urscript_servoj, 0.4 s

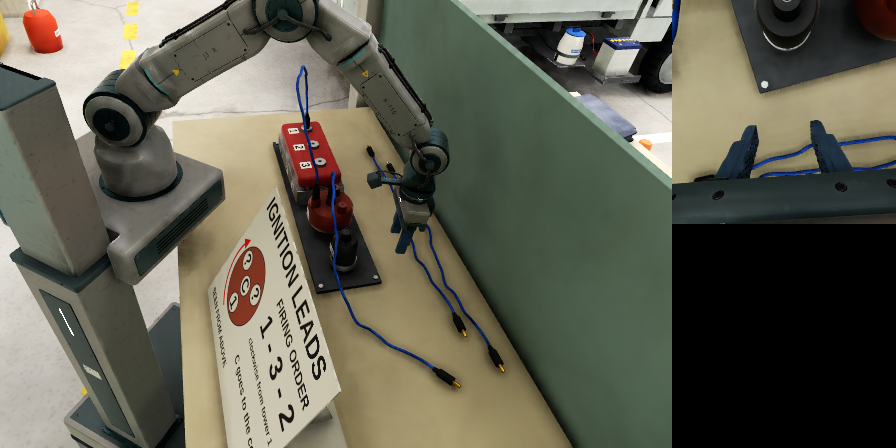R joints 69 49 -3 89 1 48 -12, 232 -525 111, -6 8 -100, 87 50 -1, 52. Torso joints 615. Base. Camera -521 -678 839, 68 27 -68, 43 -90 7
servoj([1.2098, 0.8516, -0.0496, 1.5535, 0.0140, 0.8330, -0.2076])
rq_move(135)
set_torso([0.615])
set_base([0.000, 0.000, 0.0000])

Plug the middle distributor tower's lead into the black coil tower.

servoj([1.2956, 0.9961, -0.0230, 1.3025, -0.2505, 1.0564, -0.7364])
set_base([0.000, 0.000, 0.0001])
